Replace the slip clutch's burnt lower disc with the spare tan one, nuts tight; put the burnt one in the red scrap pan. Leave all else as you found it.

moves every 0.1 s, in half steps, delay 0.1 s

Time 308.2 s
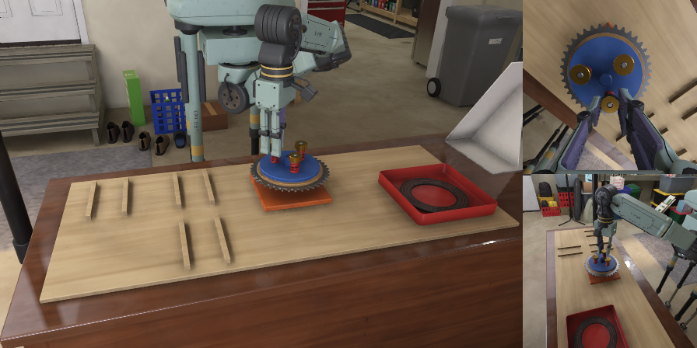C530 R508602455500600500452500413025e545569532

hold
hold
hold
hold
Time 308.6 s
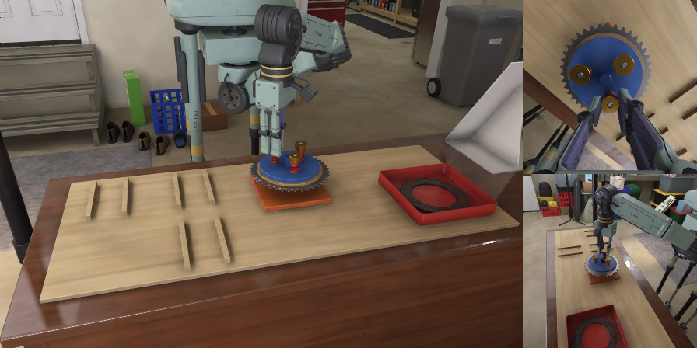C530 R508602455500600500451500413024e545569532

hold
R500500500500548500500
R500500500500596500500
R500500500500618500500
R500500500500620500500
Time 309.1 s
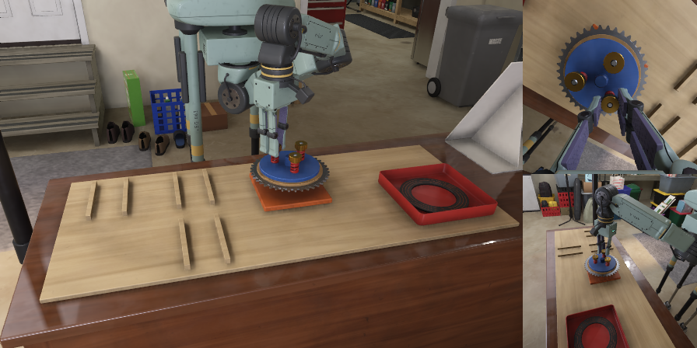C530 R508602455500600500426500433024e546572531

R498500499500618500500
R498500499500616500500
R498500499500618500500e501514490
R498500499500620500500e501506496
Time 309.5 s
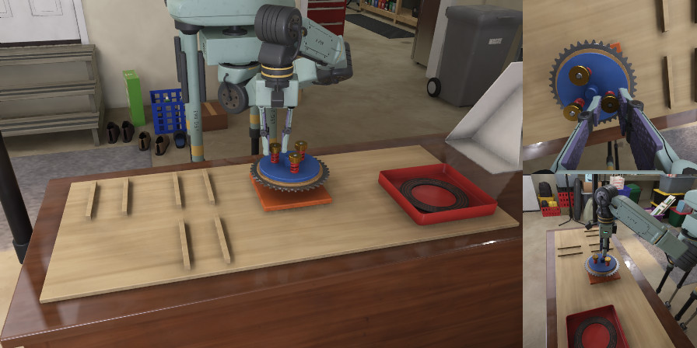C530 R508602455500600500403500523024e548579527

R498500499500622500500e500502500
R497500501500620500500e500500500
R497500501500618500500e501504498
R497500501500618500500e501496504
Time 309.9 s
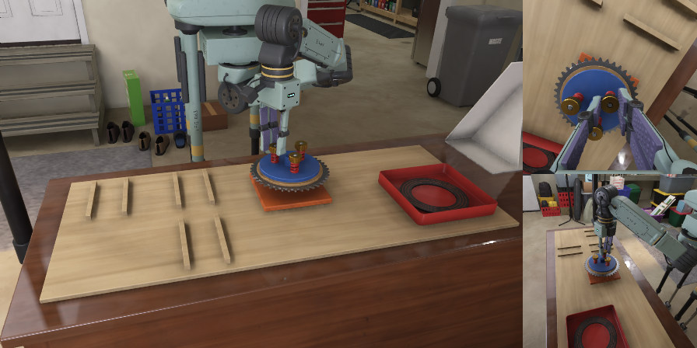C530 R508602455500600500446500584024e548579526

R497500501500620500500
R497500501500618500500e499496502
R497500501500620500500
R497500501500618500500e499496502
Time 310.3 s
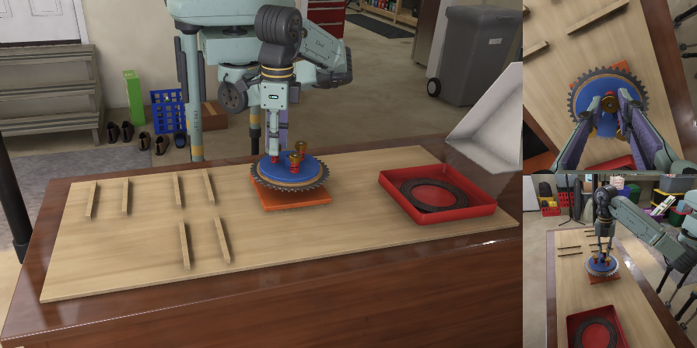C530 R508602455500600500529500596024e548580526

R499500502500620500500e501496504
R499500502500622500500e501500503
R499500502500620500500e501500503
R499500502500610500510
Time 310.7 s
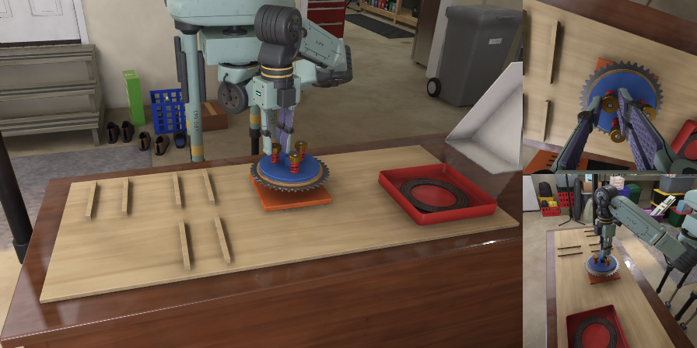C530 R508602455500600500592500540024e548580526

R499500502500572500500
R499500502500528500500
hold
R500500500500492500500
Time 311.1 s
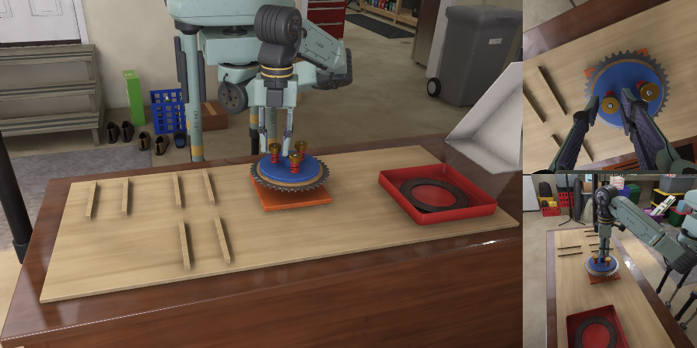C530 R508602455500600500599500488035e548581526

R500500500500452500500
R500500500500408500500
R500500500500384500500e496466520
R500500500500382500500
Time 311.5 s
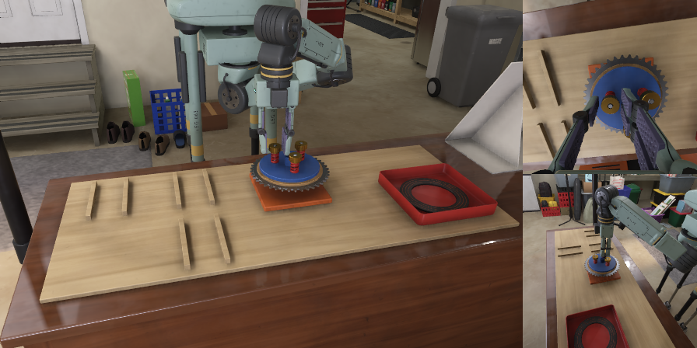C530 R507602455500600500598500522034e548579527

R500500500500382500500
R500500500500380500500
R500500500499382502500e496482511
R500500500499384502500e498490508
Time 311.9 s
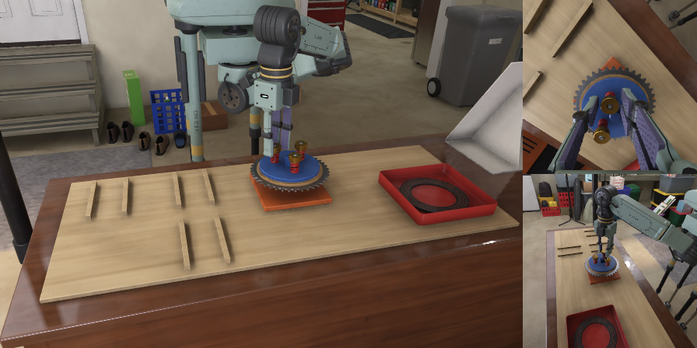C530 R507602455500600500546500589034e546572531

R501500498500380500500e500502500
R500498500500382500500
R500500500500382500500e503502499
R502500501500382500500e503504499
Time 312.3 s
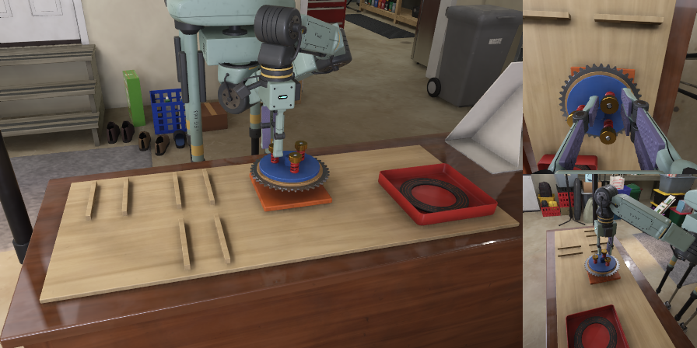C530 R507602455500600500463500593034e546570532

R500502500500384500500e501506496
R500500500500380500500e498498499
R498498499500382500500e500500500
R500500500500382500500e497496501
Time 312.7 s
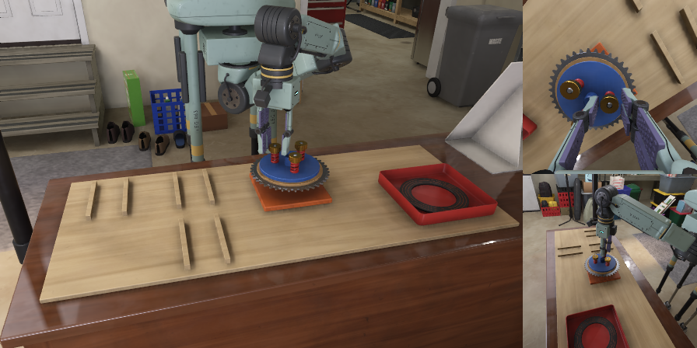C530 R507602455500600500405500532034e546571532

R500500500500382500500e500498500
R500500500500380500500e501504498
R500500500500382500500e500500500
R500500500500390500481e499496502
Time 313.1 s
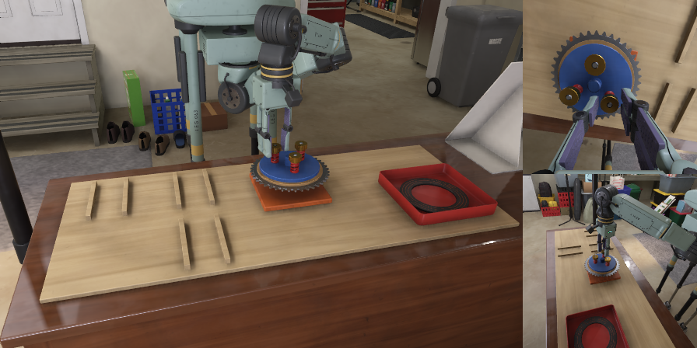C530 R507602455500600500414500449034e546571531

R500498500500428500500
R500500500500474500500
hold
hold
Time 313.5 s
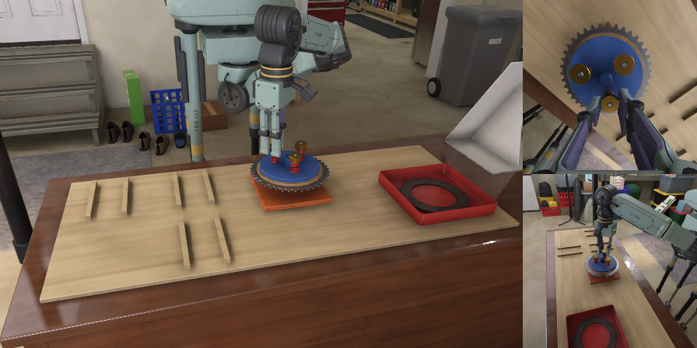C530 R507602455500600500452500412025e546570532

hold
hold
hold
hold
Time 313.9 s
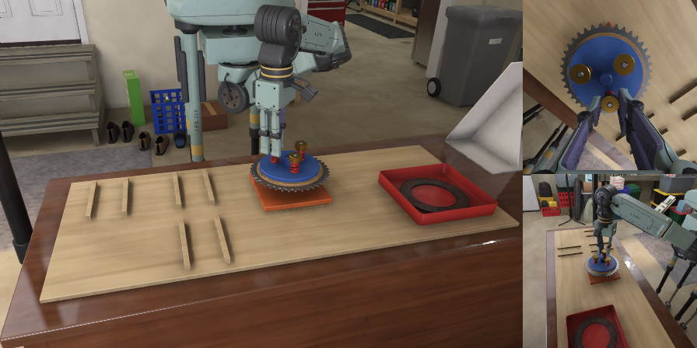C530 R508602455500600500452500412025e545570532

hold
R500502500500548500500
R500502500500594500500
R500502500500614500500
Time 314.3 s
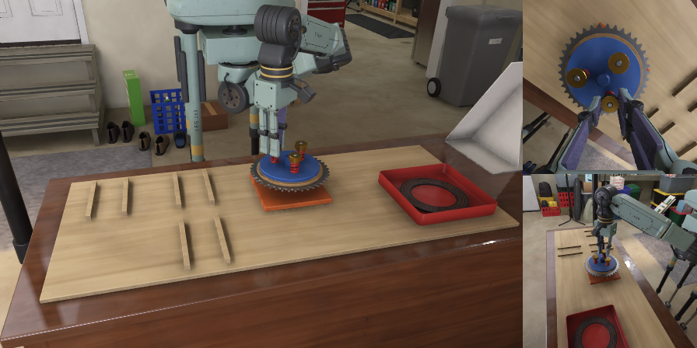C530 R508602455500600500433500425024e546571531

R500502500500616500500
R500502500500616500500e507538479
R500502500500620500500
R498502499500616500500e500510494
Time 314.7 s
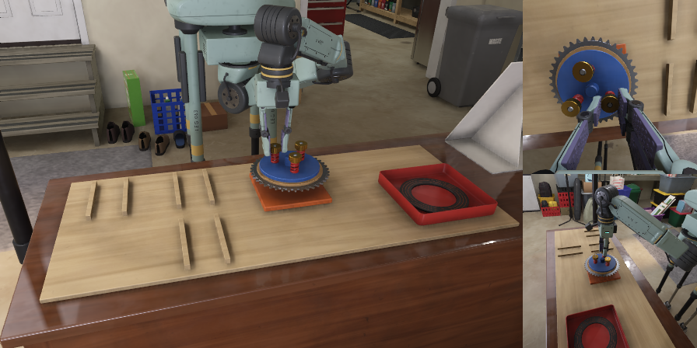C530 R508602455500600500400500500024e548578528

R498502499500616500500
R498502499500618500500e499496502
R498502499500616500500e500498500
R498502499500618500500e500498500
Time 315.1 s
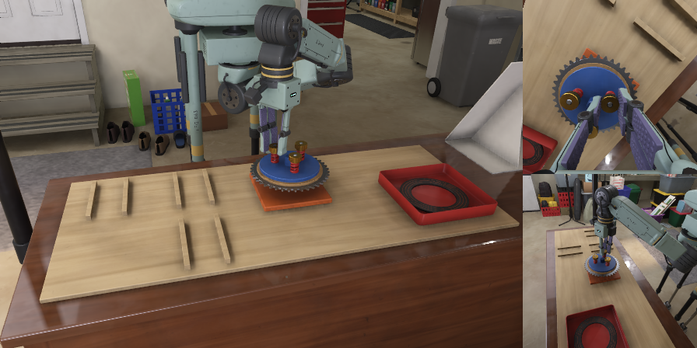C530 R508602455500600500434500575024e548579526

R497502501500616500500e500498500
R497502501500618500500
R497502501500618500500e499498502
R497502501500616500500
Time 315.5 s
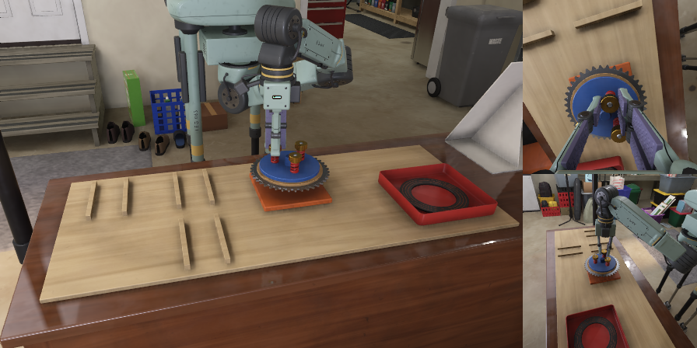C530 R508602455500600500523500597024e548580526

R497502501500618500500e499494502
R497502501500620500500e500498500
R497502501500614500500e499496502
R499502502500608500500e501498503
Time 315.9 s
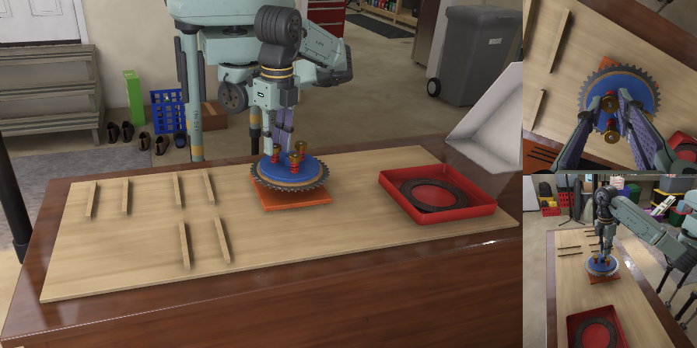C530 R508602455500600500583500556024e548579527

R499502502500592500500
R500502500500574500500
R500500500500556500500
R500500500500534500500
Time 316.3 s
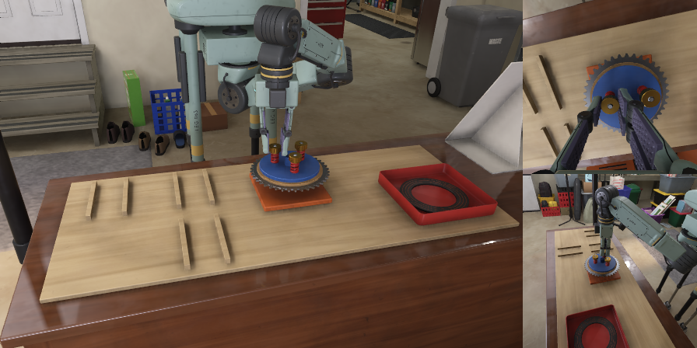C530 R508602455500600500600500500025e548580526

hold
R500500500
hold
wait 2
R500500500500504500500
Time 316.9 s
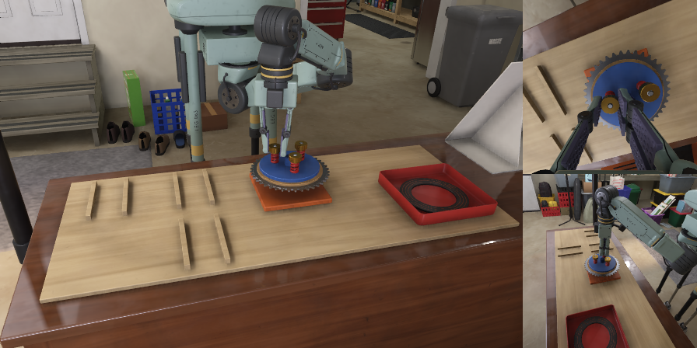C530 R508603455500600500599500490024e548581525

R500500500500520500500
R500500500500538500500
R500500500500540500500
R500500500500530500500e500500500
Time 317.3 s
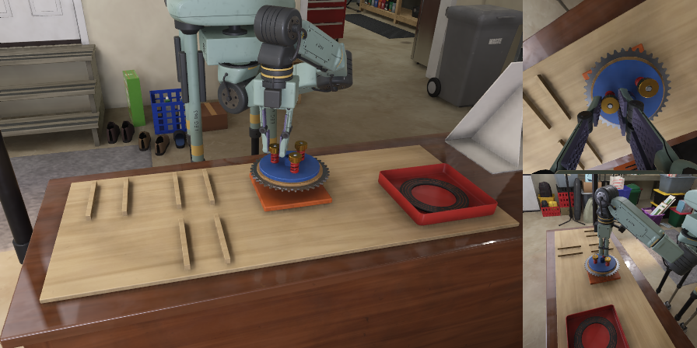C530 R508603455500600500596500473025e548582525

R500500500500516500500
R500500500500508500500
hold
hold
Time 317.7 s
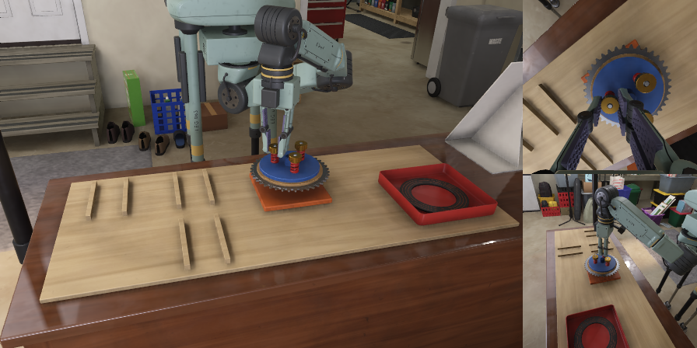C530 R508603455500600500593500464024e548582525

R500500500500500500510
hold
hold
hold
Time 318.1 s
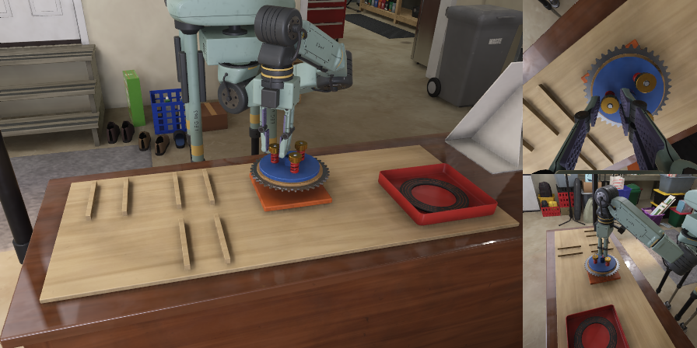C530 R508603455500600500593500464034e548582525

hold
hold
R500482500e492482504
R499464502500498500540e487466508
R500460515500490500540e493464517
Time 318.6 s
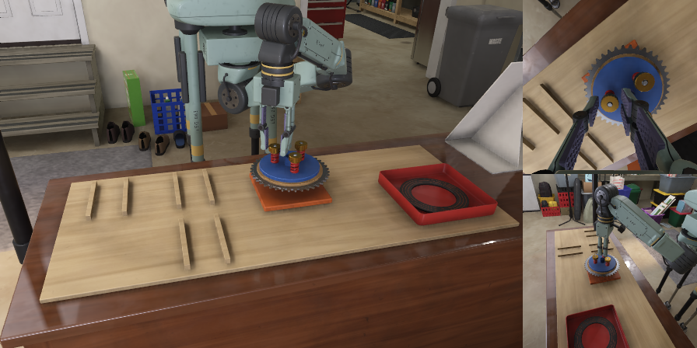C530 R508600455500600500593500464035e548581525

R500468534500478500540e505470529
R504480560500464500540
R503488581500454500540
R505494588500452500540
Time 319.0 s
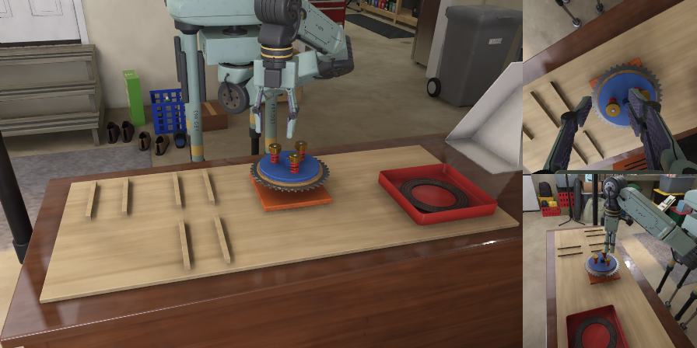C530 R508594464500600500599500483061e549575531

R505498583502456501540
R502500566502464501540
R502500547502474501537
R501500523
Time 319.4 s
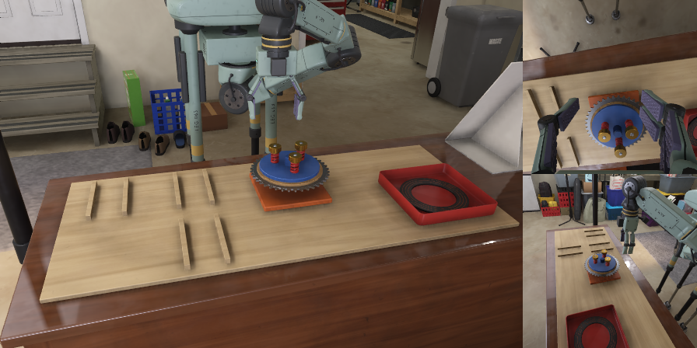C530 R508594480501600499599499512096e555572545

R500500506501496503500
hold
hold
hold
